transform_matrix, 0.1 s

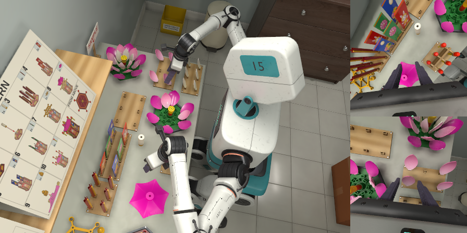R 416 -234 81, 21 2 -98, 10 -100 0, 61. L 346 260 148, 24 0 -97, -63 -76 -16, 46. Base. Camera 286 651 1265, 3 -49 -87, -96 -27 12
right matrix: 0.973 0.097 0.208 0.416 0.095 -0.995 0.021 -0.234 0.209 0.000 -0.978 0.081; gripper: 0.061
left matrix: 0.740 -0.626 0.245 0.346 -0.646 -0.763 0.000 0.260 0.187 -0.158 -0.970 0.148; gripper: 0.046
base: 0.000 0.000 0.000

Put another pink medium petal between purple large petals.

right matrix: 0.973 0.095 0.209 0.416 0.093 -0.995 0.020 -0.234 0.210 -0.001 -0.978 0.079
left matrix: 0.740 -0.626 0.244 0.346 -0.646 -0.763 0.000 0.260 0.187 -0.158 -0.970 0.148
